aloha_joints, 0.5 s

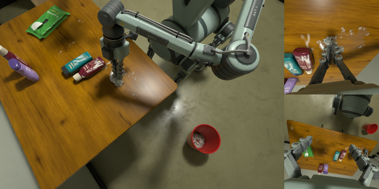R joints 133 49 -92 108 -53 109 -116, 410 -189 1033, 0 0 -100, 0 100 0, 116. L joints 80 29 -76 96 70 -98 77, 601 87 762, 21 5 -98, -25 97 0, 4. Torso joints 233. Camera 694 383 1267, -20 -29 -94, -76 65 -5
[1.401, 0.510, -1.320, 1.669, 1.226, -1.703, 1.351, 0.03, 2.314, 0.862, -1.611, 1.880, -0.927, 1.904, -2.021, 1.00, 0.233]

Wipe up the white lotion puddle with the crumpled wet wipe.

[1.397, 0.531, -1.317, 1.682, 1.227, -1.702, 1.344, 0.05, 2.314, 0.862, -1.611, 1.879, -0.927, 1.904, -2.021, 1.00, 0.233]
